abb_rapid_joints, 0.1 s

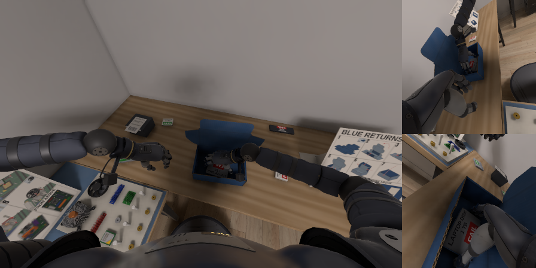R joints 36 46 -70 110 59 -46 -15, 405 -90 17, 0 0 -100, 33 95 0, 96, tips 16 -20 118, 21 114 120, 4 115 121, -13 115 117, -27 106 101. L joints 93 71 -116 136 80 -37 -9, 347 160 172, 0 0 -100, -29 96 -1, 30, tips 15 -24 124, 21 -69 125, 4 -70 125, -13 -70 122, -27 -72 109. Torso joints 760. Base. Head -1 52. Camera 125 -1 664, 61 -1 -79, -1 -100 0
T_ROB_R: MoveAbsJ [35.8,46.1,-69.9,109.7,58.6,-45.9,-15.5], vmax, fine, tool0;
T_ROB_R: g_MoveTo 96.0;
T_ROB_R: Set_thumb [15.5,-20.3,118.5];
T_ROB_R: Set_index [21.2,113.6,119.7];
T_ROB_R: Set_middle [3.6,114.7,121.1];
T_ROB_R: Set_ring [-12.8,114.6,117.0];
T_ROB_R: Set_little [-27.0,105.9,101.1];
T_ROB_L: MoveAbsJ [93.3,70.6,-115.5,135.7,80.2,-36.7,-9.4], vmax, fine, tool0;
T_ROB_L: g_MoveTo 30.5;
T_ROB_L: Set_thumb [15.2,-24.0,124.4];
T_ROB_L: Set_index [20.9,-69.2,125.1];
T_ROB_L: Set_middle [4.1,-69.7,125.4];
T_ROB_L: Set_ring [-13.0,-70.3,121.8];
T_ROB_L: Set_little [-27.5,-72.2,109.1];
Set_torso [759.8];
Set_base [0.0,0.0,0.0];
Set_head [-0.6,52.2];

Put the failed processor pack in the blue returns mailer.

T_ROB_R: MoveAbsJ [36.5,46.5,-69.4,111.0,58.9,-47.0,-14.7], vmax, fine, tool0;
T_ROB_R: Set_thumb [15.4,-21.0,118.5];
T_ROB_R: Set_index [21.1,114.0,119.1];
T_ROB_R: Set_middle [3.7,114.8,121.0];
T_ROB_R: Set_ring [-12.8,115.4,116.6];
T_ROB_R: Set_little [-27.7,108.8,98.9];
T_ROB_L: g_MoveTo 30.7;
T_ROB_L: Set_thumb [15.2,-24.1,124.4];
T_ROB_L: Set_index [21.0,-69.7,125.7];
T_ROB_L: Set_middle [4.1,-69.8,125.0];
T_ROB_L: Set_ring [-12.8,-70.5,122.2];
T_ROB_L: Set_little [-27.6,-72.2,109.1];
